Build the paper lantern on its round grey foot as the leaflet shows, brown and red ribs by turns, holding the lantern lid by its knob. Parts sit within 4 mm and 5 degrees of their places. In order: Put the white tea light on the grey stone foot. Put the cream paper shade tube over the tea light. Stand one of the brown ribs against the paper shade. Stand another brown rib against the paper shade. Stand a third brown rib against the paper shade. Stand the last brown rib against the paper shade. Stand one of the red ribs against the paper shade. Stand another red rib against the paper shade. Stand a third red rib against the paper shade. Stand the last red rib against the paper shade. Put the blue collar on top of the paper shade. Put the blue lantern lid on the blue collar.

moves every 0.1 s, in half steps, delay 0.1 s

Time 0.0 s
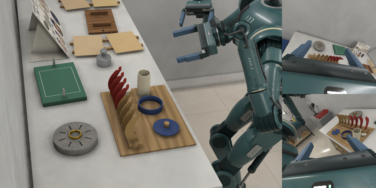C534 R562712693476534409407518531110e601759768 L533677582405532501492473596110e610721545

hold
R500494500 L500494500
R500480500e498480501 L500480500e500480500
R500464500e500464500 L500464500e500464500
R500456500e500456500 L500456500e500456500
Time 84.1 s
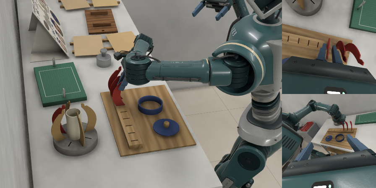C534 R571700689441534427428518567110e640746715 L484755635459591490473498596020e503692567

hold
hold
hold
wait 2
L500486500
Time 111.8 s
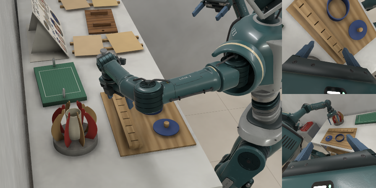C534 R571700689441534427428518567110e639746715 L488754610518594527583500444099e512691529

L563530556506428499500
L559526551506430499500
L554526551506432499500e491526524
L556528550504432500500e489552535
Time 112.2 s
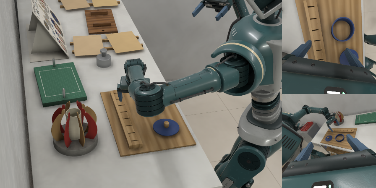C534 R571700689441534427428518567110e639746715 L502761622501593538600500497110e512694529

L554526549505432502500e493576549
L550524546506432504500e495580559
L545526544506436504500e492562573
L529526533505456502500e494536561
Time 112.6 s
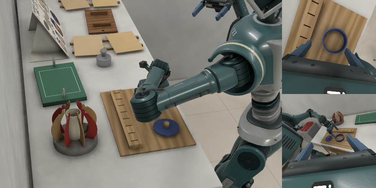C534 R571700689441534427428518567110e639746715 L514767633480591537589500546110e510709540

L509524520503482501500e499518533
L499516507
L498506501500498500500
hold
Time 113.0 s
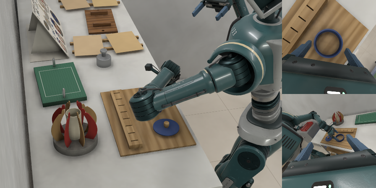C534 R571700689441534427428518567110e640746715 L517772638472590534578500563110e509714549

hold
hold
L497510503
L494522507497500499500
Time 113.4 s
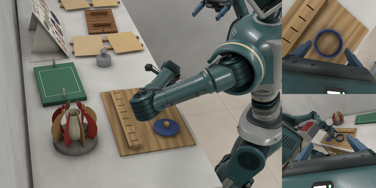C534 R571700689441534427428518567110e640746715 L517772638472590534577500564110e509714549

L493530509
L491534510500500500500
L491528510
L494520507
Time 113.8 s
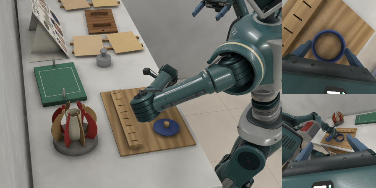C534 R571700689441534427428518567110e640746715 L516779640472590533577500564110e510717551

L497510503
hold
hold
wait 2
L500500500500500500496
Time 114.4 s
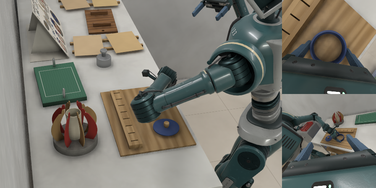C534 R571700689441534427428518567110e640746715 L515781641472590533577500564110e510718552

hold
L500500500500500500496
hold
L500500500500500500496
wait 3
L500490500500500500506
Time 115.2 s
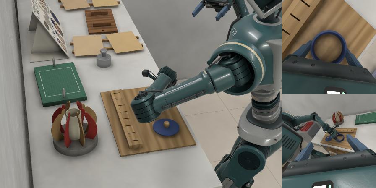C534 R571700689441534427428518567110e640746715 L515781641472590533577500564104e510718552

L497476497
L482458488500494500500
L465448474500488500500
L445444458500482500500e494456457
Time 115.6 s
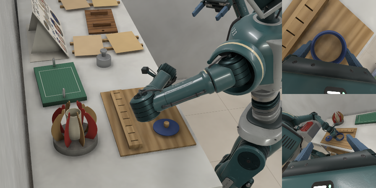C534 R571700689441534427428518567110e640746715 L513776640472590533576500565104e509716550

L428444444500478500500
L422442440500476500500
L422442440500474500500
L419442439498474501500
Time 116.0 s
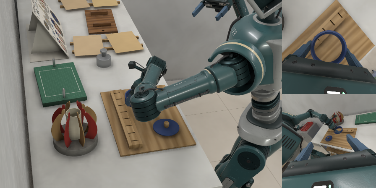C534 R571700689441534427428518567110e640746715 L499763629467590528565500576104e510706539

L419442439498476501500
L420442441500476500500
L419442439500474500500
L419444439500474500500e510472474
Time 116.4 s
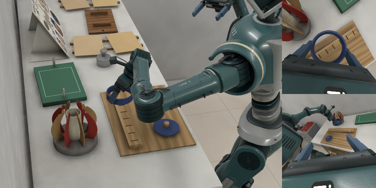C534 R571700689441534427428518567110e640746715 L481750615462590522549499587104e512699529

L419446439500474500500e508472479
L418452435499474503500e506476484
L414460432499474503500
L412474433500474500500
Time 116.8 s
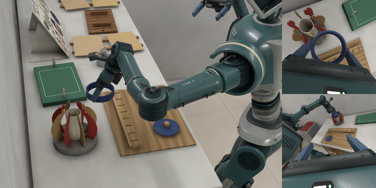C534 R571700689441534427428518567110e639746715 L463738601459590514530499595104e514693524

L416488436500476500500
L431504447501480502500
L452516464501486502500
L474520481
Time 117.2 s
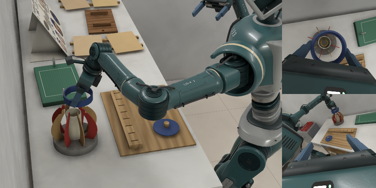C534 R571699689441534427428518567110e639746716 L446735587457590507513498599104e515693524

L493520494
L500512500
hold
L501500502
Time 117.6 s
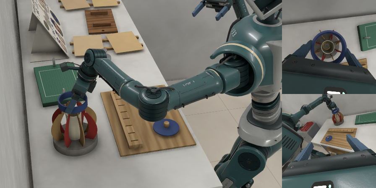C534 R571700689441534427428518567110e639746716 L442738584457590506510499599104e515694524

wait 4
L500502500
L500506500498498501500
L500508500
L500510500
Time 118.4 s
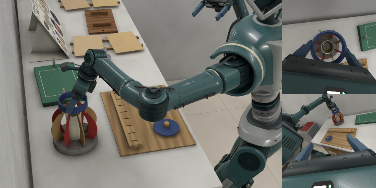C534 R571700689441534427428518567110e639746716 L442739584456590505509499600104e514694524

L500510500
L500510500
L500510500
L500512500
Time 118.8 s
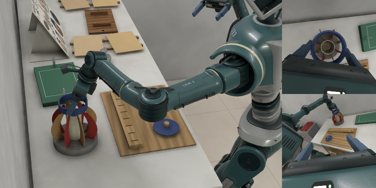C534 R571700689441534427428518567110e639746716 L442741584456590505509499600104e514695524

L500510500
L500510500
L500510500
L500510500
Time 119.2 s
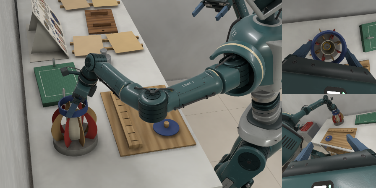C534 R571700689441534427428518567110e639746716 L442744584456590505509499600104e514695524

L500508500
hold
hold
L500502500499500498510
